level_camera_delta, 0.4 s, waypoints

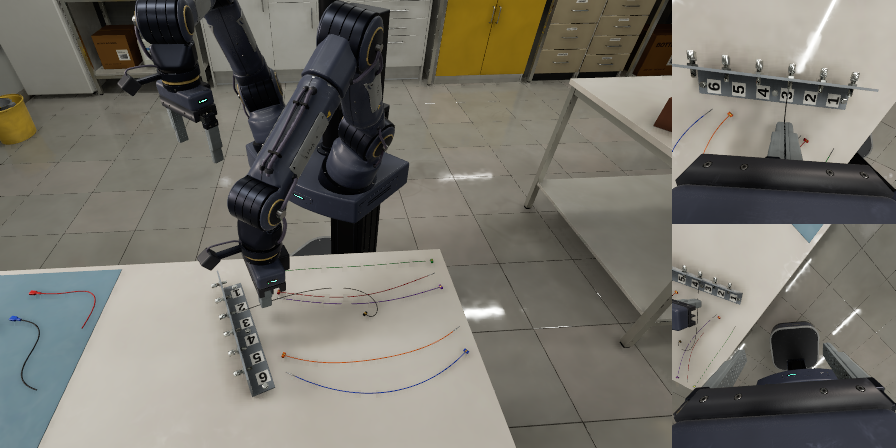R -272 379 674, 0 100 0, -75 0 66, 110. L -135 580 452, -7 100 -3, -43 0 90, 0. Camera 634, 0 66 75, 100 0 0

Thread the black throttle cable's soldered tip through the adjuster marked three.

R500500500500500500500 L500500500500500500503
